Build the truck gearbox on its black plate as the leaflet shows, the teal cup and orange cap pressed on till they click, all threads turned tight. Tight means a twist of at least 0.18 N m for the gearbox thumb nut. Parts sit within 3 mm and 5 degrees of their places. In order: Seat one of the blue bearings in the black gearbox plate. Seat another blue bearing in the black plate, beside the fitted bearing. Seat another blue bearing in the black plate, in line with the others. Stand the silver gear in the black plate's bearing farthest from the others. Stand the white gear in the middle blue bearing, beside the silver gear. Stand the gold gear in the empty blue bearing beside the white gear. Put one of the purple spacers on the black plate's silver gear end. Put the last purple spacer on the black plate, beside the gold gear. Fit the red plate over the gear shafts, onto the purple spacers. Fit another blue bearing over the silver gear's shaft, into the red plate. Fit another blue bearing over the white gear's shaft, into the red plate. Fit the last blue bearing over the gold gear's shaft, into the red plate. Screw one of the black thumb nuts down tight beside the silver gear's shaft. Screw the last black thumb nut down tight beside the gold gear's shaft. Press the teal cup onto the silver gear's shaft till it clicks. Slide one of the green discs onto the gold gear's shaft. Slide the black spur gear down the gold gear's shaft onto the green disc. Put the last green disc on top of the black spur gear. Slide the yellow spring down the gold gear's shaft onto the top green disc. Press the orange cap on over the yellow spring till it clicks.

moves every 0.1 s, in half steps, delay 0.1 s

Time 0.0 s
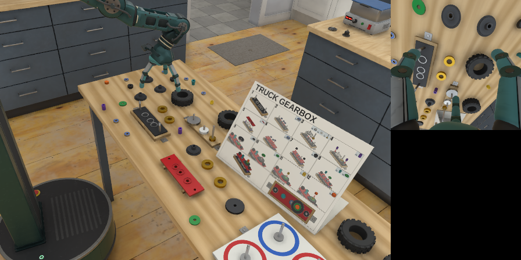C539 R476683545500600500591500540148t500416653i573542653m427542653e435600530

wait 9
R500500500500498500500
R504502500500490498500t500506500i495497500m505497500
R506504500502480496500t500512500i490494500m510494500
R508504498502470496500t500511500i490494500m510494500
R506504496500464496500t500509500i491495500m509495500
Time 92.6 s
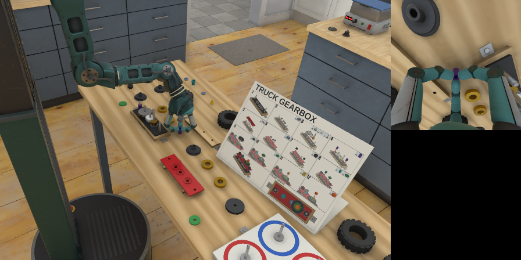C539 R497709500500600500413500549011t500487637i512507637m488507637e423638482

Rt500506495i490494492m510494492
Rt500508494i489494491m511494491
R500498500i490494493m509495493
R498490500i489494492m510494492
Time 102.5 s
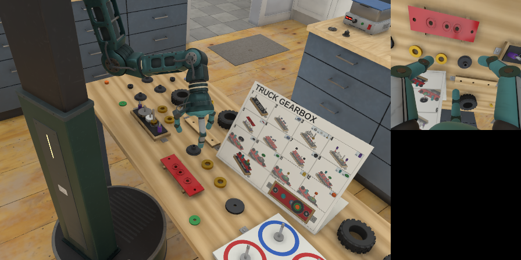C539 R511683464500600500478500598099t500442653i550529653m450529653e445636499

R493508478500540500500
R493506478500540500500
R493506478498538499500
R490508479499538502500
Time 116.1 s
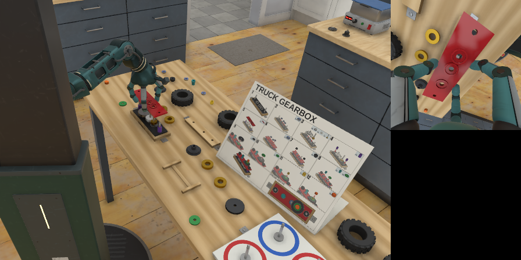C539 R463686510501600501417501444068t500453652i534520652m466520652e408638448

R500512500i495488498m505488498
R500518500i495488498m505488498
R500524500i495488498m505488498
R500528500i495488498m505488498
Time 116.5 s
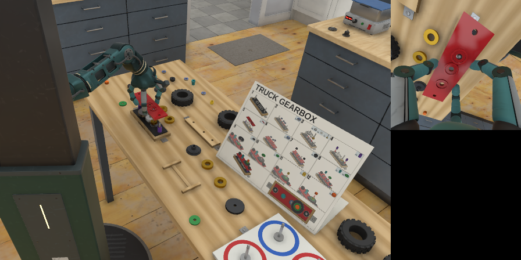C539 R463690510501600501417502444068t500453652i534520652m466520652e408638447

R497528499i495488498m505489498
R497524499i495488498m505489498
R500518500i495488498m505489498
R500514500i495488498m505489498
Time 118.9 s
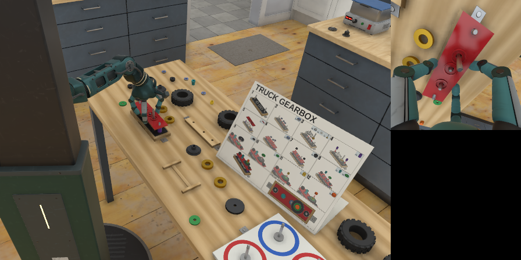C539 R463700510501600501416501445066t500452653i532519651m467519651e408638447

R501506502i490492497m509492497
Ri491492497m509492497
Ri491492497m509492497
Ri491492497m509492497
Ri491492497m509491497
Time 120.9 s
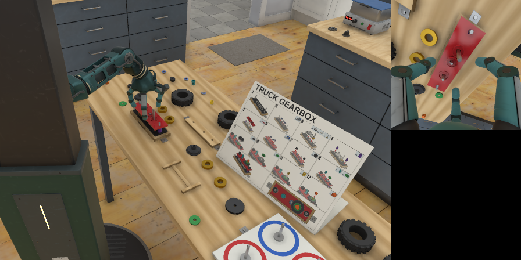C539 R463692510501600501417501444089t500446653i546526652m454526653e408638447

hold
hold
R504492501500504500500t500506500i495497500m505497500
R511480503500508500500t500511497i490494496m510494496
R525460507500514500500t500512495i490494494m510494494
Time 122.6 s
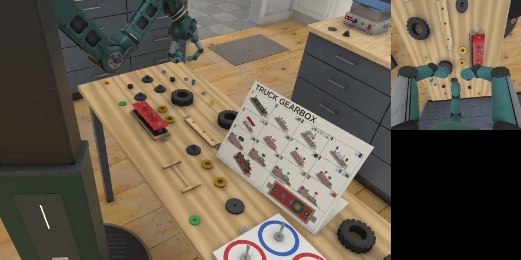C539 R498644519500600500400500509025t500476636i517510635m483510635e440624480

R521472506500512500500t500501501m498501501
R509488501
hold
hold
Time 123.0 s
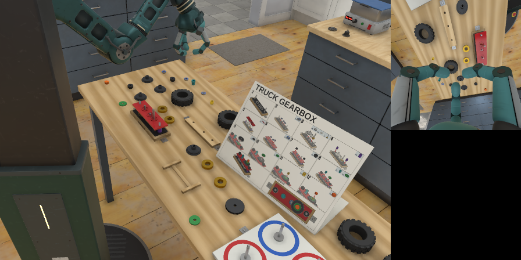C539 R502638520500600500401500517027t500478637i519511636m481511636e446618484

R500500500
hold
R500506500e499506503
R498516501e499516503
R498530501e499530503
R500542500e498540501
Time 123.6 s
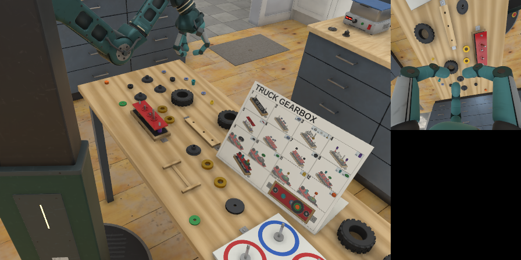C539 R502640520500600500401500517028t500478637i519511636m481511636e446620484

R500552500e497546499
R500554500e497548499
R500550500e497548499
R500546500e498546501
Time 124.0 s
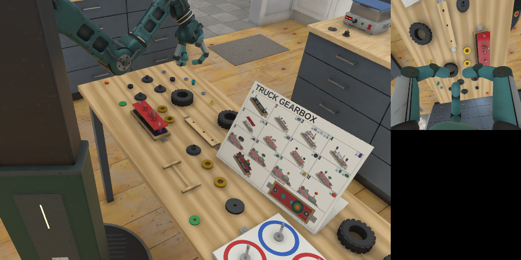C539 R502651520500600500401500517028t500478637i519511636m481511636e446631484

R500544500e500544500
R500544500e500544500
R500540500e501542502
R500540500e501542502
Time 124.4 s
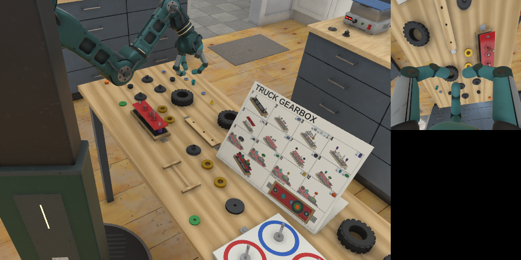C539 R502660520500600500401500517028t500478637i519511636m481511636e446638484

R500542500e501542502
R500544500e500544500
R500544500e500544500
R500544500e500544500
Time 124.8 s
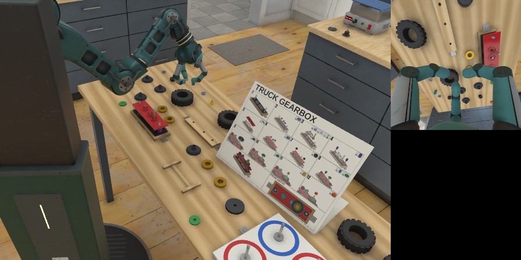C539 R502668520500600500401500517028t500478637i519511636m481511636e446647484

R500542500e501542502
R500540500e501542502
R500538500e501542502
R500532500e503540503
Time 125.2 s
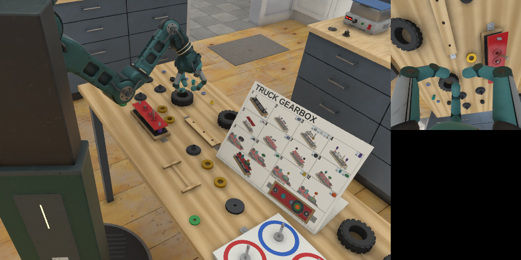C539 R502678520500600500401500517028t500478637i519511636m481511636e446658484

R500522500e504528505
hold
hold
hold
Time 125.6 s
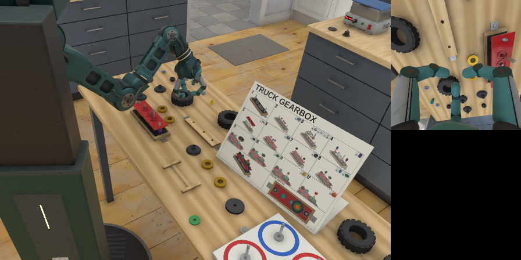C539 R502682520500600500401500517028t500478637i519511636m481511636e446662485

hold
hold
B501500501
B509500504
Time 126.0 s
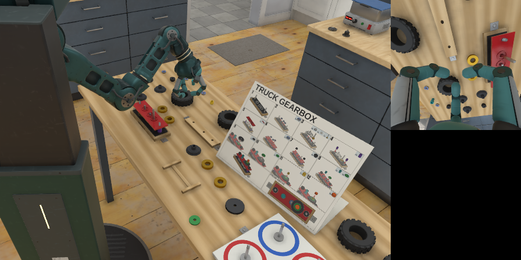C539 R502682520500600500401500517028t500478637i519511636m481511636e446662485

B522500509
B537500515
B549501521
R497504511498500499500 B558501525
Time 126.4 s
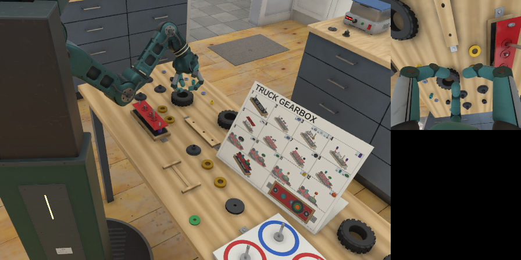C539 R499682532500600501401500514028t500478637i519511636m481511636e444662493

B563502527
B564502526
B559501524
B551501519
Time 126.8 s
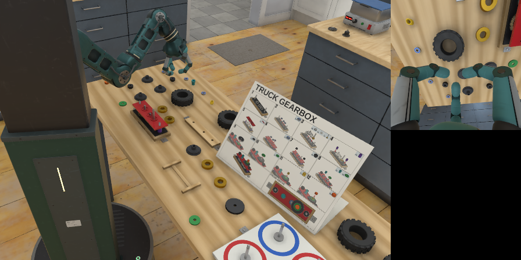C539 R486682569500600500400500506028t500478637i519511636m481511636e434662527

B540501516
R503498493 B527500511
B512500503
hold
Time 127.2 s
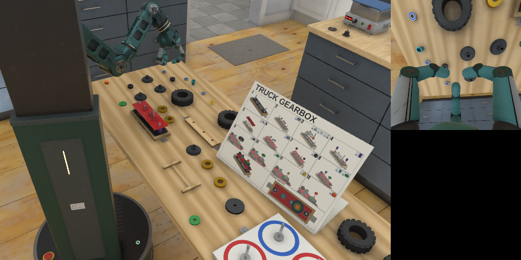C539 R480682584500600499400501503028t500478637i519511636m481511636e430662540

hold
hold
hold
hold
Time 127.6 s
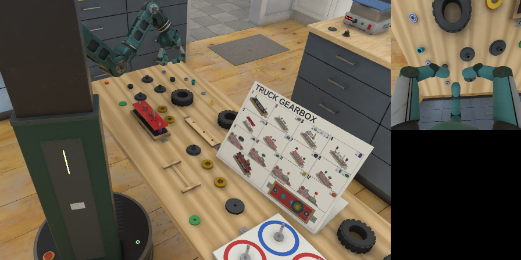C539 R481682582500600500400500503028t500478637i519511636m481511636e430662540

hold
hold
hold
R507504507500496500500
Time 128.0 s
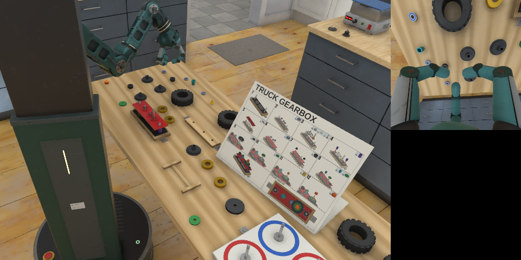C539 R480682582500600500400500503028t500478637i519511636m481511636e430662540

R515512518500492500500
R532524533500484500500
R546536545500476500500
R558550555500470500500
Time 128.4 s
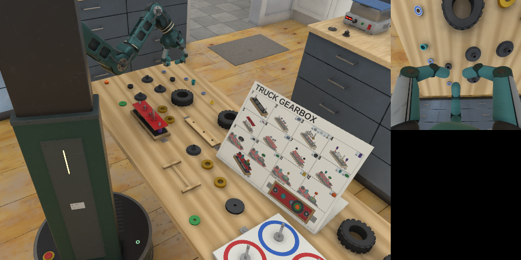C539 R486686588500600499400500492028t500478637i520511636m481511636e433659541

R563560561502468500500
R558560557502470500500
R551554550502474500500
R536540537502480498500
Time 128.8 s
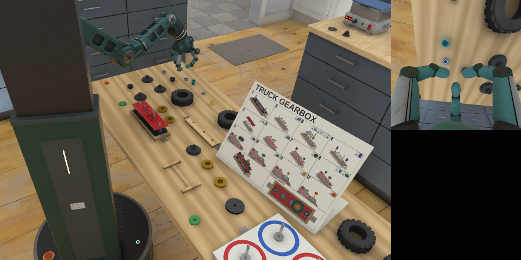C539 R498698600499600499404499472028t500478637i520511636m481511636e439651546

R522526523502488498500
R510512511
hold
hold
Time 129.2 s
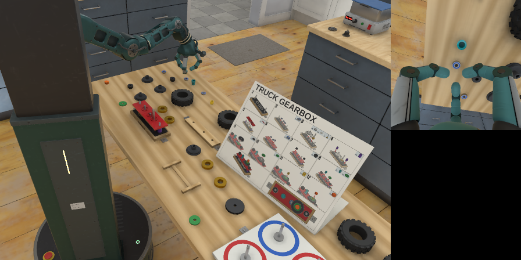C539 R501702603500600499406499467028t500478637i520511636m481511636e441648547

hold
R500510498502498500500
R500520498
R499536496
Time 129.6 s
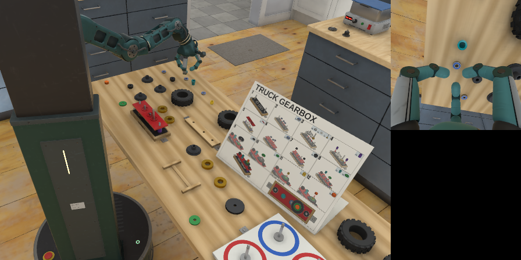C539 R501704603500600500406500466028t500478637i520511636m481511636e441649547

R501546496
R499546496
R500536498
R500524500
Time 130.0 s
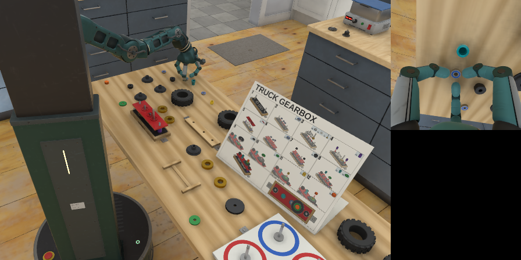C539 R501712602500600500406500466028t500478637i520511636m481511636e441649546

R500514500
hold
hold
R498498500t500503500i498499500m502499500
R498496500t500505500i496498500m504498500
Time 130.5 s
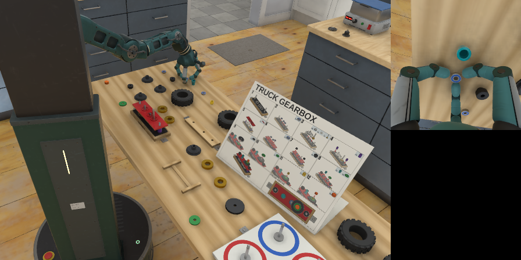C539 R501714602500600500406500466028t500478636i520511636m481511636e441649546

R498496500t500505500
R500496500t500504500i496498500m504498500
Rt500504500i496498500m504498500
Rt500504500i496498500m504498500
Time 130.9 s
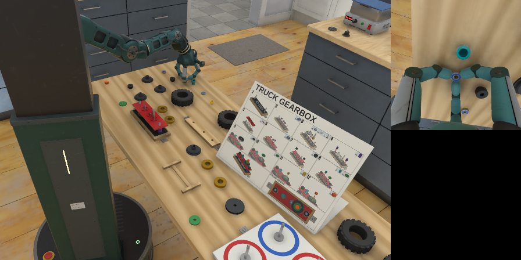C539 R501713602500600500406500466018t500484637i515509636m485509636e441649546

Rt500501498i496498497m504498497
Rt500501498
R500500500t500502497i495497496m505497496
R500496500
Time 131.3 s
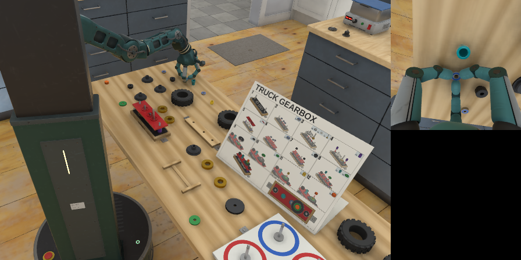C539 R501713602500600500406500466016t500484636i515508636m486508636e441649546

R498484500t500504497m505497496
R498472498500502500500i494497496m506496496
R493458485500506500500t500505497m507496495
R488452465500512500500i493496495
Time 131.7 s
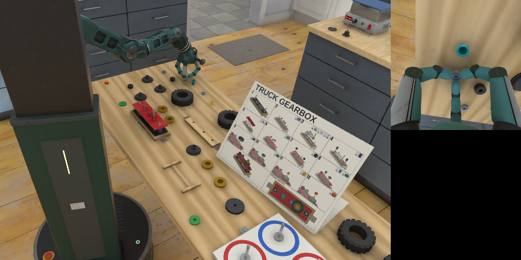C539 R501709602500600500406500467016t500484636i515508636m486508636e440651545

R480454438500520500500t500506496i492495494m508495494
R472460415498528500500
R465468400498534500500i491494493m509494493
R462472395498536502500t500507495i490494493m510494493
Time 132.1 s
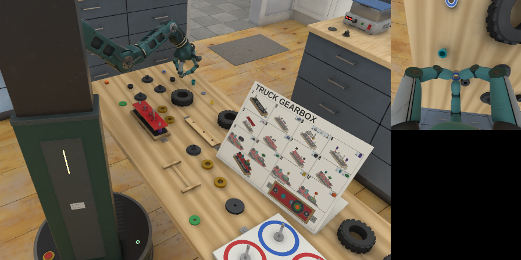C539 R497701591501600501402501479016t500484636i515508636m486508636e436659539

R462480393498538502500
R464486394498538502500t500508495i489493492m511493492
R466492402498538500500t500509494i488493491m512493491
R470496414498534500500
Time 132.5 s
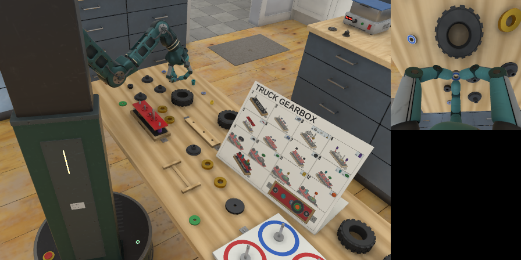C539 R489696567500600501400500508016t500484636i515508636m486508636e428670526

R480500438498524500500i487492490m513492490
R488502462498516502500t500510493i486492489m514492489
R495502483
R499500494t500511492i485491488m515491488
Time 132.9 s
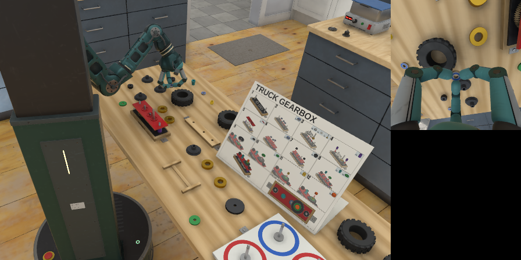C539 R485696556500600501403500523016t500484636i515508636m486508636e425672522

hold
Rt500512492i484490487m516490487
R500498500
R500490500t500513491i483489486m517489486e500490500
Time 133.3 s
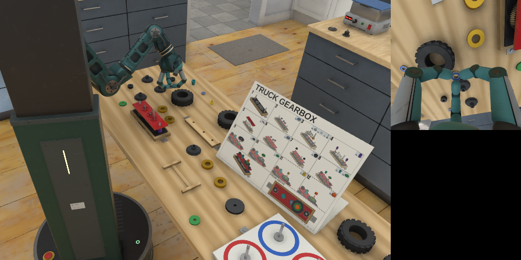C539 R484696555500600500403500524016t500484636i515508636m486508636e425672521

R500474500t500513490i482489485m518489484e500474500
R500458500e500460500
R500456500t500514489i481488483m519488483e500456500
R500464500e498460498
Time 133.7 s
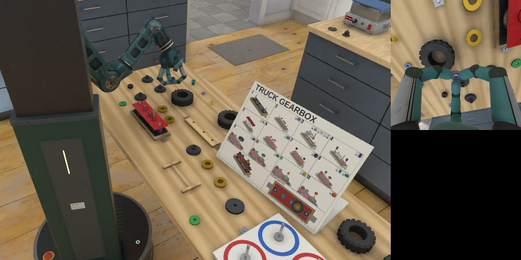C539 R484690555500600500403500524016t500484636i515508636m486508636e426668521

R500480500e498476498
hold
hold
hold
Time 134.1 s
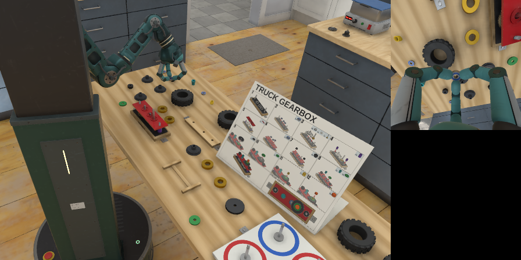C539 R484686555500600500403500524016t500484636i515508636m486508636e425662521

hold
R494498491
R487496480
R473496462500502500500
R461494446
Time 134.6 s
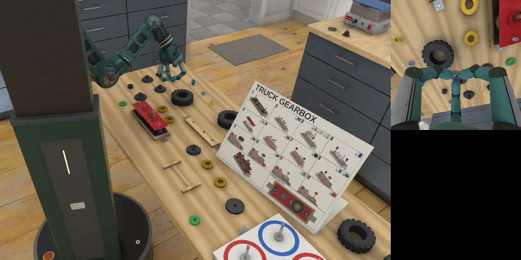C539 R483686552500600500403500524016t500484636i515508636m486508636e423664519

R452496429500502500500
R444498418500504500500
R441506414498506500500
R444512416498508500500
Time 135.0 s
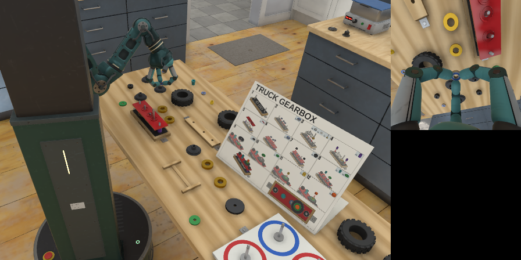C539 R472685537500600501404500526016t500484636i515508636m486508636e413669508

R449516425498508500500
R457516436500508500500
R470512456
R484508474498504502500
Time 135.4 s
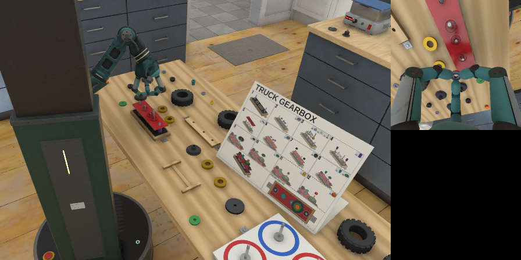C539 R463688524501600501405501531016t500484636i515508636m486508636e403671500

R492504489
R497502494
Ri482488484m519488483
Ri482488484m519488483
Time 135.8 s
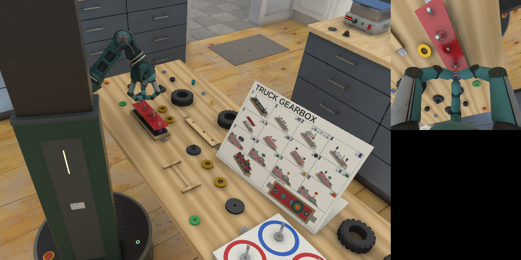C539 R461689520500600500406500533016t500484636i515508636m486508636e400671498

Ri482488484m519488483
Ri482488483m519488483
Ri482488483m519488483
R502510500t500514490i482488484m519488483
R502520500i482488484m519488483
